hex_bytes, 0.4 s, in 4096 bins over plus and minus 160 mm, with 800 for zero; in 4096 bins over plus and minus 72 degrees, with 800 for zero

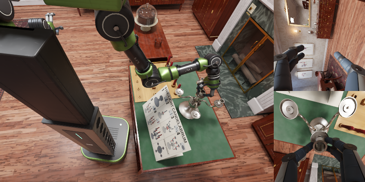R 447 763 473, -1 100 1, -47 -1 88, 24, tips 0 -21 144, 12 22 146, -12 18 146. L -559 585 926, -12 18 98, 2 98 -18, 80, tips 0 49 146, 12 -48 147, -12 -48 147. Base. Camera 1817, 2 85 53, 100 -2 0

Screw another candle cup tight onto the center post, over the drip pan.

7F88117FD80780A388D2980080580F8007DC8028008008008008008008008008005DB800800800800800800800800800800800800
